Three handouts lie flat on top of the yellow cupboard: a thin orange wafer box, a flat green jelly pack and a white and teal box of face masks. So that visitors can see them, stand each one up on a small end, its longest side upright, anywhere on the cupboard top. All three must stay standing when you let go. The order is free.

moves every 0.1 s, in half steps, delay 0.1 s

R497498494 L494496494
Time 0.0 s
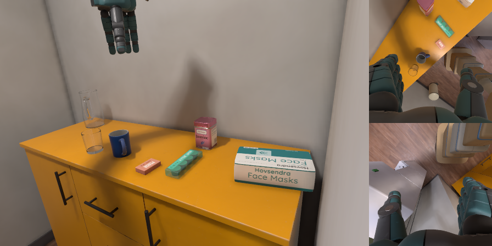C519 R476539211500600499478501598156t500404681i543593684m514593684r486593684l457593684e439409174 L450496442501600500522500402157t500597680i543407683m514407683r486407683l457407683e371429413

hold
L494498500500496497500
L497500506501492496500
L499504513500488494500
L500506517500482492500
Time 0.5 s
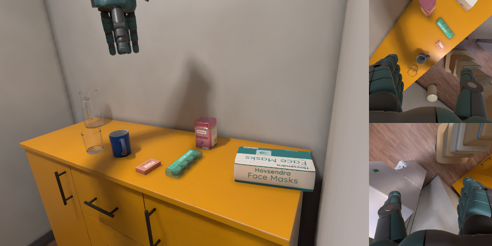C519 R476539211500600499478501598156t500404681i543593684m514593684r486593684l457593684e439408174 L450497444503600500526499403157t500597680i543407683m514407683r486407683l457407683e370430414

L503508520500476489500
L507512524499472487500
L509516528499468487500
L511522531497464486500e497540517
L516526532494460483500e496560524
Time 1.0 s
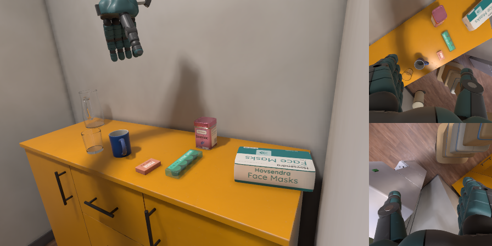C519 R476539211500600499478501598156t500404681i543593684m514593684r486593684l457593684e439409174 L454501452513599500550493414157t500597680i543407683m514407683r486407683l457407683e369439418

L518532532491456483500e499570524
L523538534490452482500e503578525
L531544531487450482500
L537548525486448483500
L545552520483446483500
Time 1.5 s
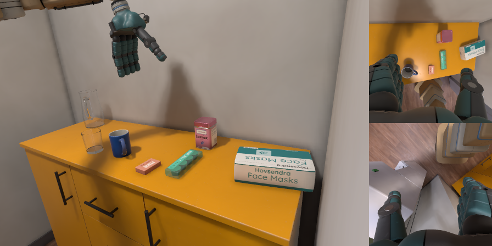C519 R476539211500600499478501598156t500404681i543593684m514593684r486593684l457593684e439409173 L462513462529596499580474446157t500597680i543407683m514407683r486407683l457407683e369458425

L552558513480446483500
L561564507477446483500
L569568498475444486500
L575570487472446489500
L581568476472448489500
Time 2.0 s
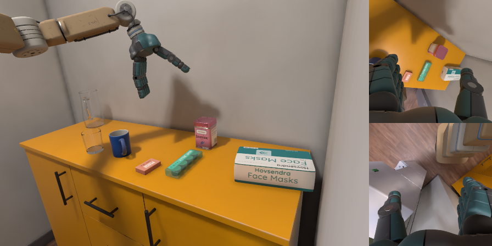C519 R476539211500600499478501598156t500404681i543593684m514593684r486593684l457593684e439409173 L479532465543590496590457501157t500597680i543407683m514407683r486407683l457407683e378484427

L586566464470448490500
L589564453470450493500
L593562443469454494500
L595556433469458497500
L593550426470462499500
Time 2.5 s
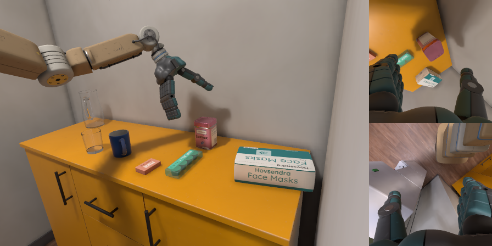C519 R476540211500600499478501598156t500404681i543593684m514593684r486593684l457593684e439409173 L504551454551585491574461555157t500597680i543407683m514407683r486407683l457407683e397506420

L590542418473464499500
R494496494 L585536415475466500500
L579530412476470501500
L573524412477474503500
L568518415479476501500
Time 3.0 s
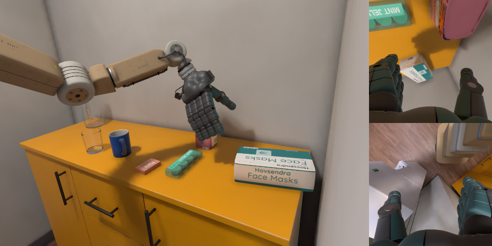C519 R476539211500600499478501598156t500404681i543593684m514593684r486593684l457593684e439409173 L529564431554583486552481583157t500597680i543407683m514407683r486407683l457407683e417519407

L559514421482480501500
L548510426483482503500
L539504435486486503500
L532502445490490501500
L525502455493492501500
